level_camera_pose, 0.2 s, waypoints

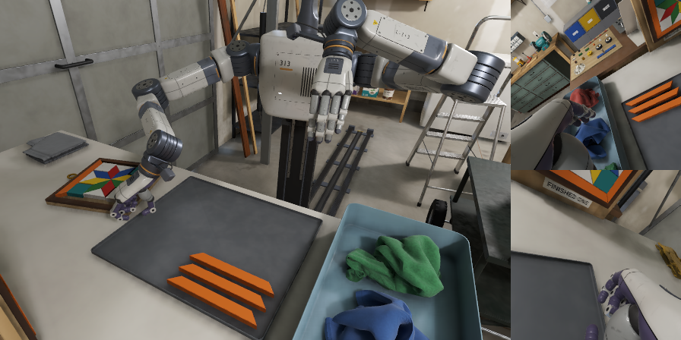R -314 558 651, 0 100 0, -89 0 -46, 19, tips 17 23 106, 17 71 108, 6 44 74, -10 40 66, -22 39 60. L 140 249 605, 0 100 0, 29 0 96, 96, tips 15 12 123, 21 -106 124, 4 -106 125, -13 -107 122, -28 -104 102. Base. Camera 608, 1 52 86, 100 -3 0
R422640413500600500411500454019t500500500i500500500m500500500r500500500l500500500 L535562401500600500529500596096t500500500i500500500m500500500r500500500l500500500 B500500500

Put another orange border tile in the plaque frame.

R444640401500600499422500437019t500500501m500499500
